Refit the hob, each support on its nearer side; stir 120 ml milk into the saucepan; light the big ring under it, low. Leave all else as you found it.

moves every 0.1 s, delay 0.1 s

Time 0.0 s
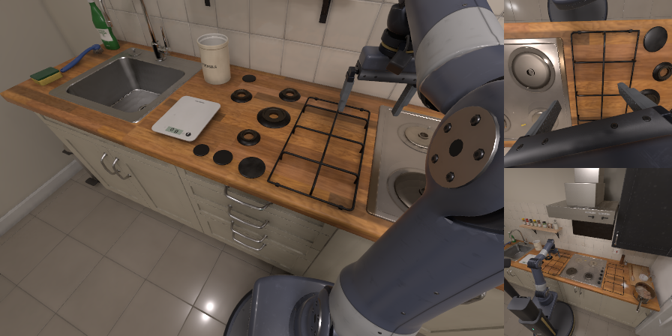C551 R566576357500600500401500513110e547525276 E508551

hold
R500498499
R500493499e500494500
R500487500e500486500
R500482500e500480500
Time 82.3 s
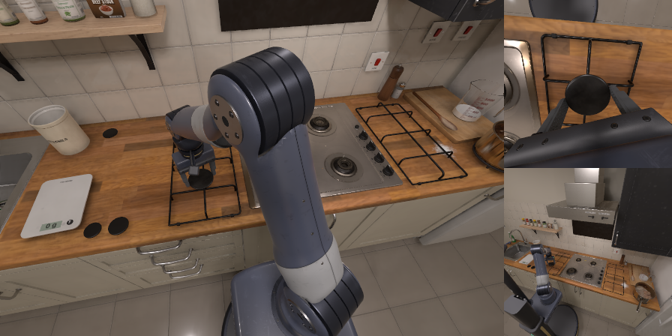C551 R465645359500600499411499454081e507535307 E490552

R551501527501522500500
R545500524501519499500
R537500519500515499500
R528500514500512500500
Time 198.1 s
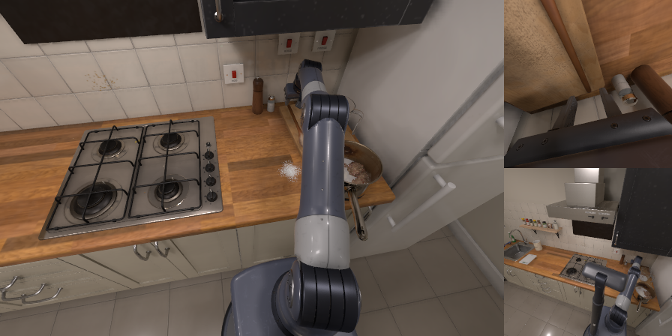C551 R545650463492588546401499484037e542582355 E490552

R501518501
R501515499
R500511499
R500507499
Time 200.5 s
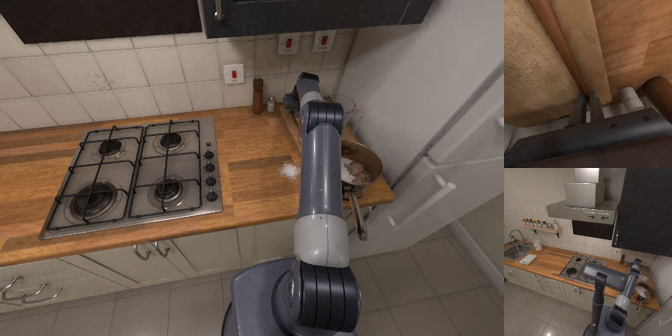C551 R546659464491588546401499483010e542586356 E490552

hold
hold
hold
hold
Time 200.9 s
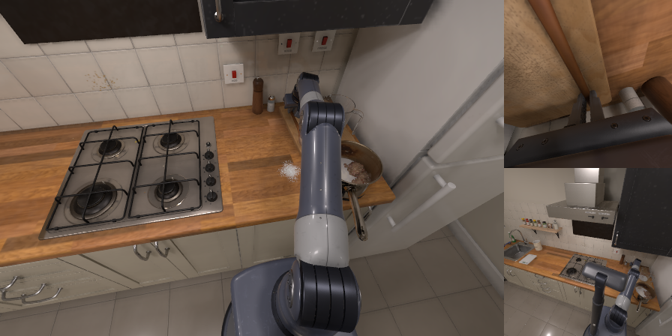C551 R546659464491588546401499483010e542586356 E490552

hold
hold
hold
hold
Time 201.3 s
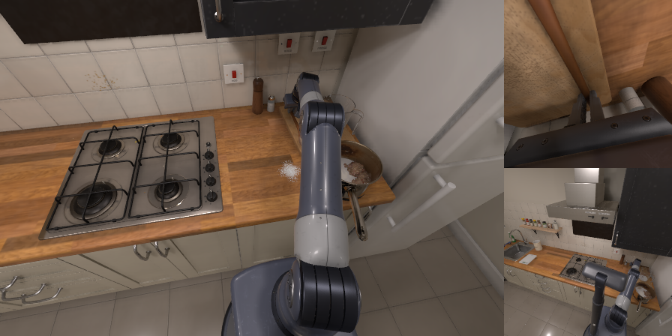C551 R546659464491588546401499483010e542586356 E490552

hold
hold
hold
hold
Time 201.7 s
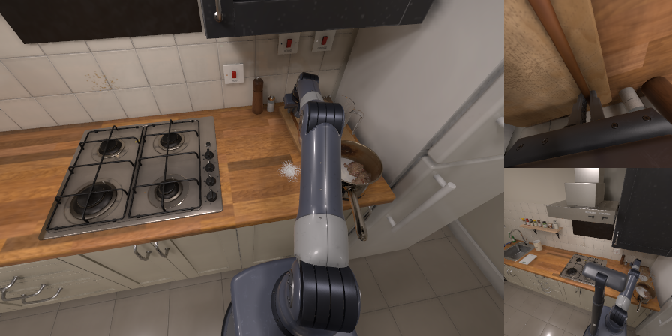C551 R546659464491588546401499483010e542586356 E490552

hold
hold
hold
hold
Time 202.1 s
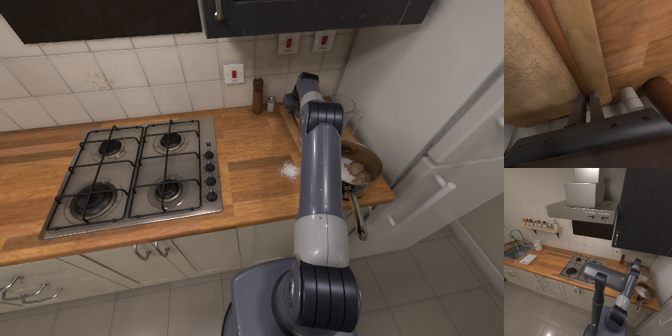C551 R546659464491588546401499483010e542586356 E490552

hold
hold
hold
hold
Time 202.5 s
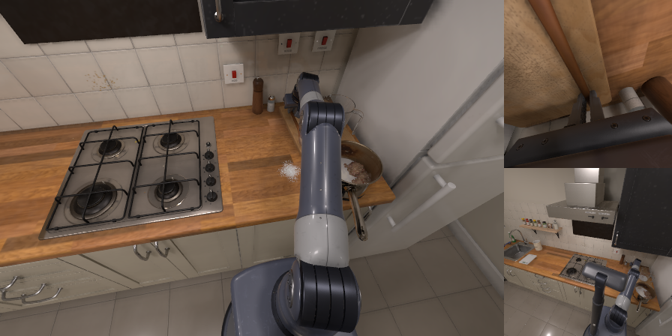C551 R546659464491588546401499483010e542586356 E490552

hold
hold
hold
hold
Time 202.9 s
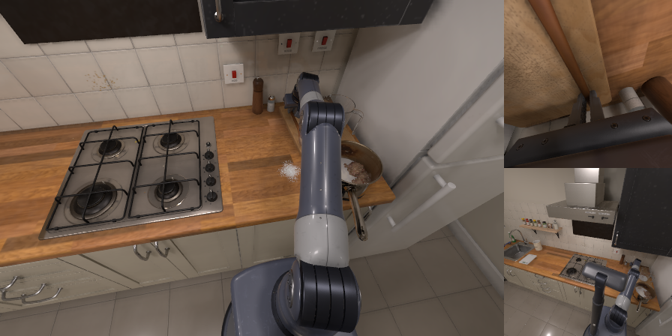C551 R546659464491588546401499483010e542586356 E490552

hold
hold
hold
hold
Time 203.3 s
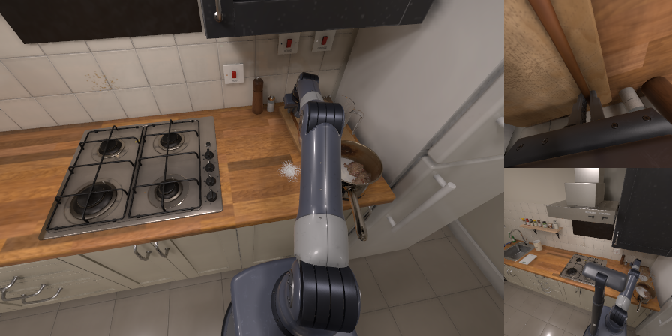C551 R546659464491588546401499483010e542586356 E490552

hold
hold
hold
hold
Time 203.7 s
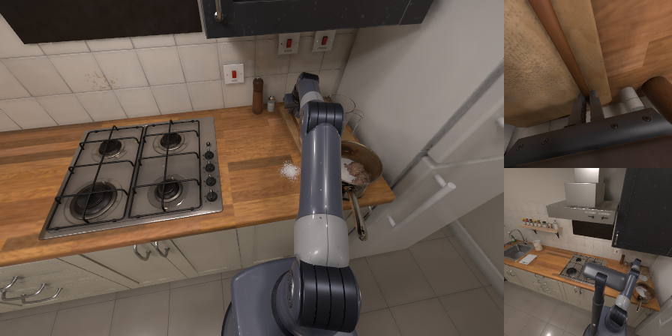C551 R546659464491588546401499483010e542586356 E490552

hold
hold
hold
hold
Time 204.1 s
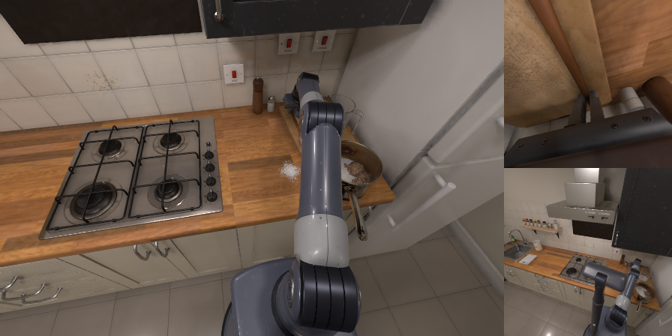C551 R546659464491588546401499483010e542586356 E490552

hold
hold
hold
hold
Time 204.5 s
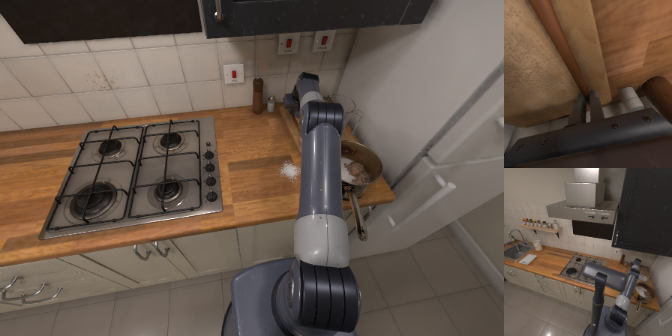C551 R546659464491588546401499483010e542586356 E490552

hold
hold
hold
hold
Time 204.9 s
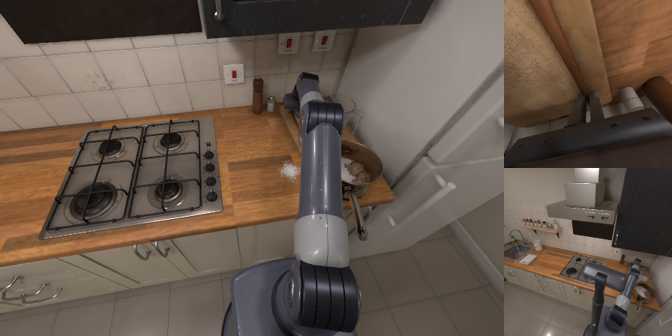C551 R546659464491588546401499483010e542586356 E490552

hold
hold
hold
hold
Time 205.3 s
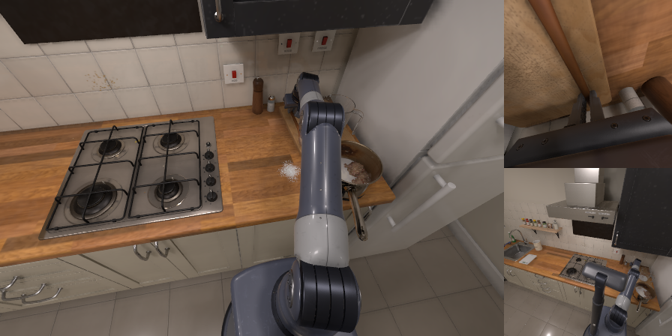C551 R546659464491588546401499483010e542586356 E490552

hold
hold
hold
hold
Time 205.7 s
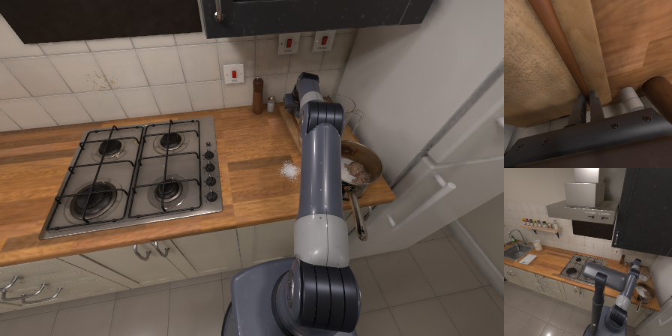C551 R546659464491588546401499483010e542586356 E490552

hold
hold
hold
hold
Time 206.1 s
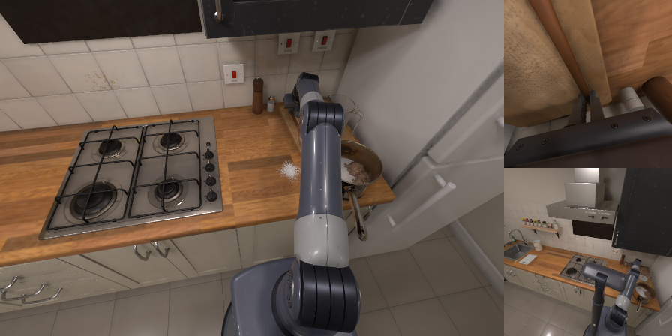C551 R546659464491588546401499483010e542586356 E490552

hold
hold
hold
hold
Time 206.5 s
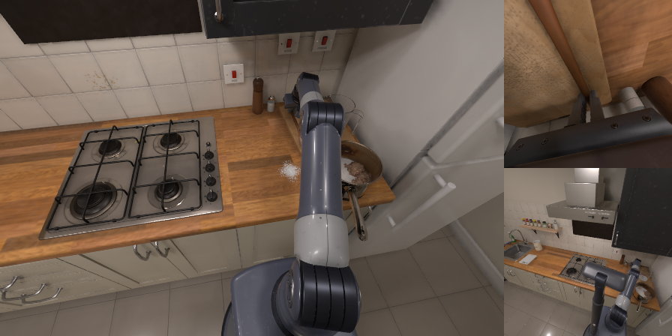C551 R546659464491588546401499483010e542586356 E490552

hold
hold
hold
hold
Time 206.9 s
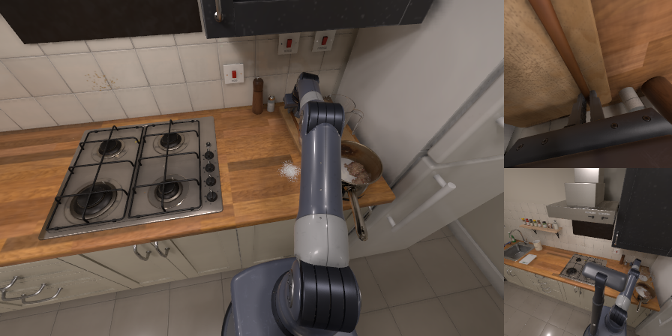C551 R546659464491588546401499483010e542586356 E490552

hold
hold
hold
hold
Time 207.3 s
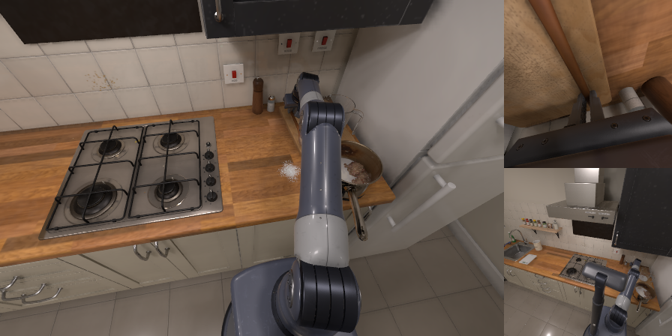C551 R546659464491588546401499483010e542586356 E490552

hold
hold
hold
hold
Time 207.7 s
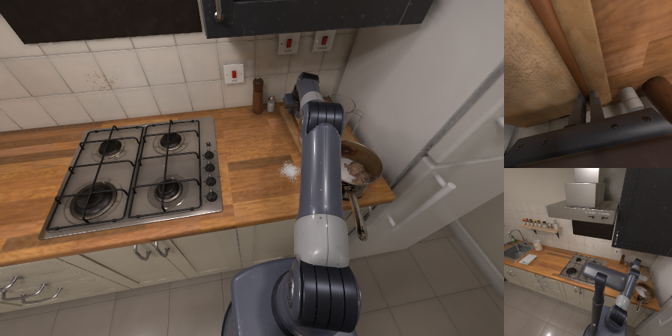C551 R546659464491588546401499483010e542586356 E490552

hold
hold
hold
hold
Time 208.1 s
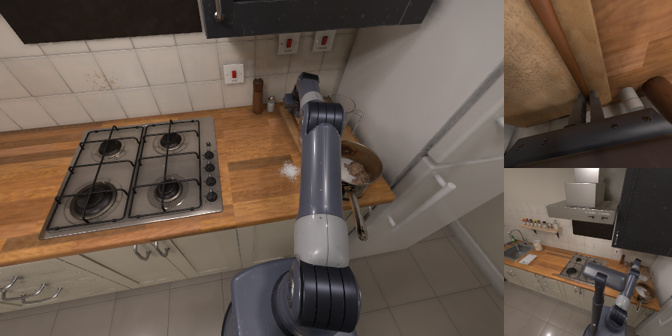C551 R546659464491588546401499483010e542586356 E490552

hold
hold
hold
hold
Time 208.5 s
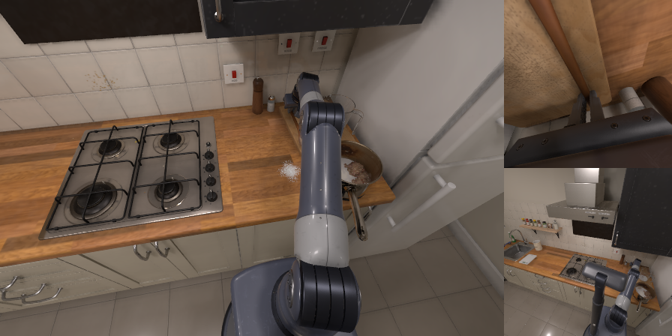C551 R546659464491588546401499483010e542586356 E490552

hold
R500488498
R501476497501500500500
R503463490505500500500
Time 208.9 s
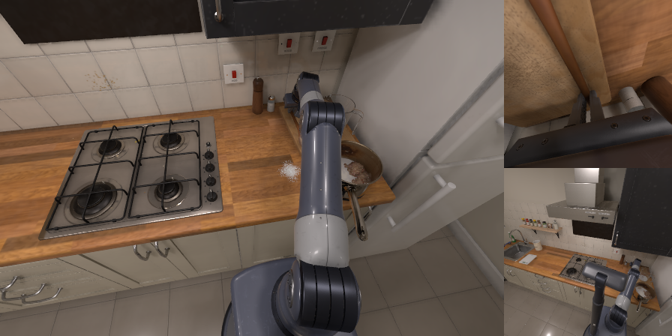C551 R546658464491588546401499483010e542585356 E490552

R505453483510501501500
R506445477513501502500
R507444475514501503500
R508445474514501503500
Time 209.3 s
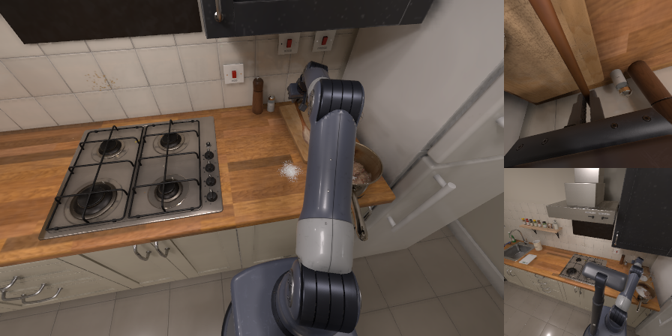C551 R548635456490579560401500484010e543558341 E490552

R509444472515500502500
R510446470515500502500
R512448468515499503500
R514451465516498503500
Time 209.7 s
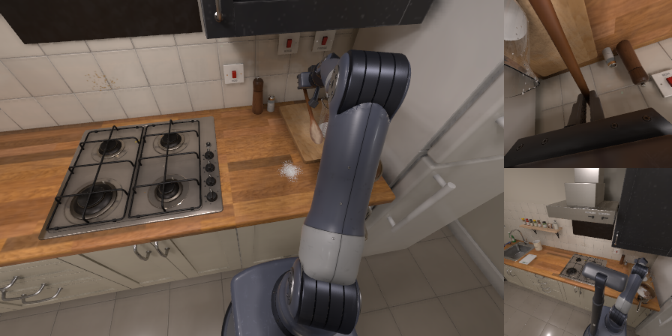C551 R552612444488563577401500484010e544539321 E490552

R516456461517497503500
R517464459517497503500
R519469458517496503500
R520475455518495504500
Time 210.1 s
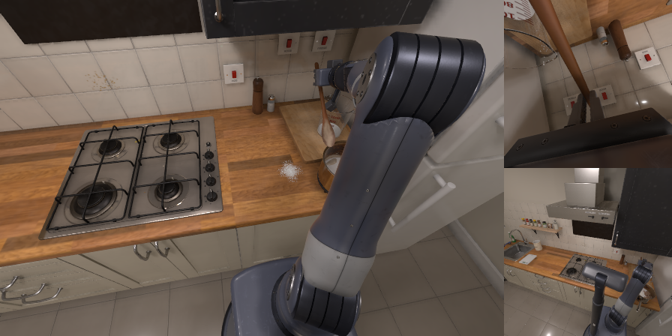C551 R559594427482541589402499481010e545530303 E490552

R522479451520494505500
R524483448522494505500
R524485446522495506500
R522487450520495506500
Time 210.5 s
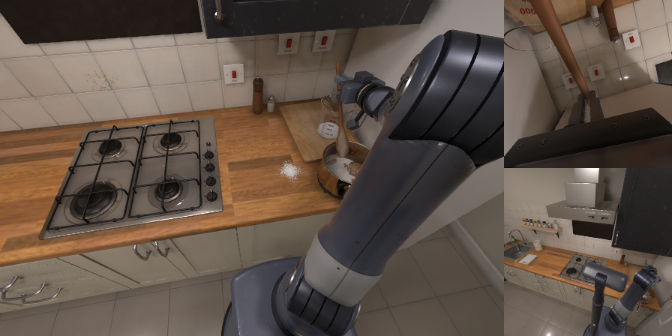C551 R569586405473511596404500473010e549527293 E490552

R520489453518494505500
R517495461515495505500
R512501472511496504500
R506513484506497502500
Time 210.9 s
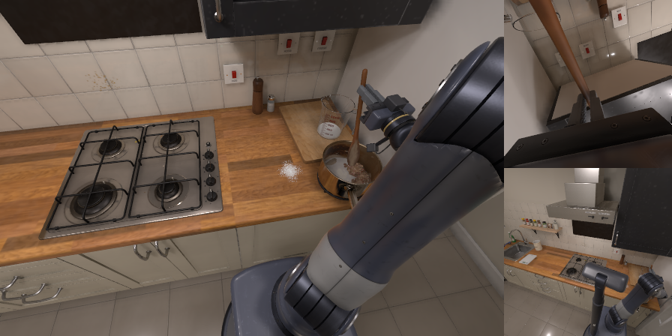C551 R577582386468485593406500467010e557529293 E490552

R502526494
R499529500
R499524501500500501500
R499515500
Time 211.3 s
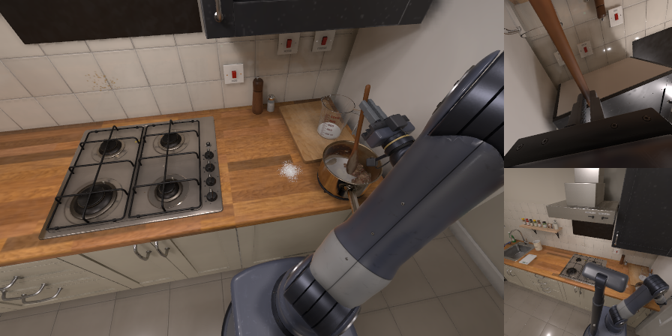C551 R578592383466481592406500465010e565534299 E490552

hold
hold
hold
hold
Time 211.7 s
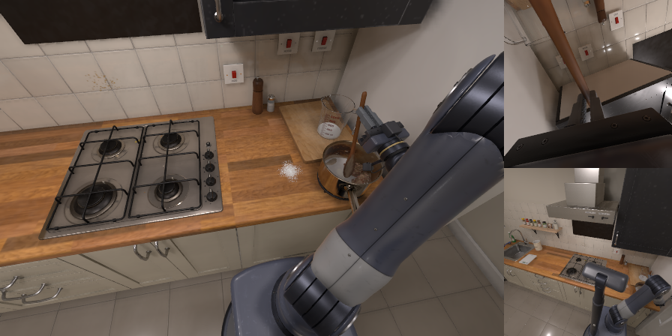C551 R578595383466481592406499466010e566535300 E490552

hold
hold
R500500501
hold
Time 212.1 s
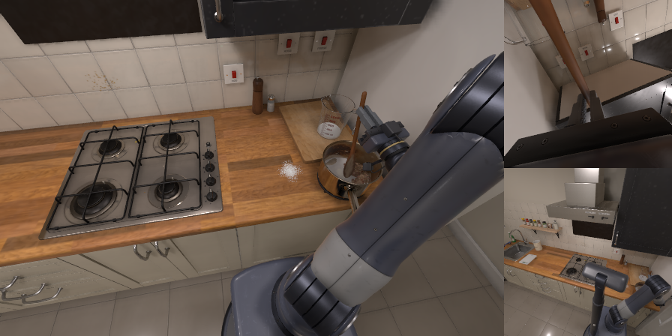C551 R578595383466481592406499466010e566535300 E490552

hold
hold
hold
hold
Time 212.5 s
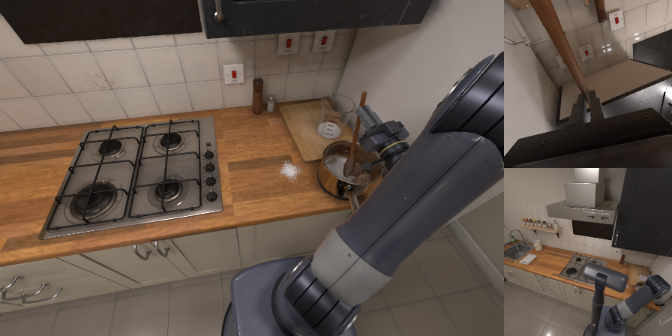C551 R578595384466481592406499466010e566535300 E490552

hold
hold
hold
hold
